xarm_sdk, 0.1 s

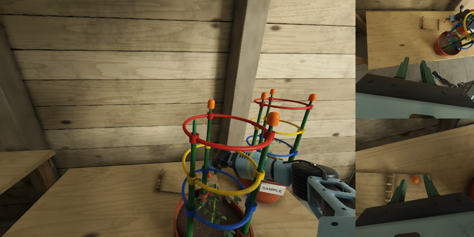R 567 -638 742, 48 -31 -82, -53 -85 1, 44. L 466 110 1195, 34 -46 -82, -80 -59 0, 30. Base. Head -40 19. Camera 201 -60 1307, 72 -61 -33, -64 -77 0
right.set_servo_cartesian([567.3, -638.4, 741.7, 179.5, -34.8, -32.1])
right.set_gripper_position(338)
left.set_servo_cartesian([465.7, 109.8, 1194.8, -179.9, -35.1, -53.6])
left.set_gripper_position(234)
base.move(0.0, 0.0, 0.0)
head.move(-40.0, 19.5)

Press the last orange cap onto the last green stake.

right.set_servo_cartesian([568.0, -637.6, 740.7, 179.6, -34.8, -32.0])
left.set_servo_cartesian([465.7, 109.7, 1194.7, -179.9, -35.1, -53.6])
base.move(0.0, 0.1, 0.0)
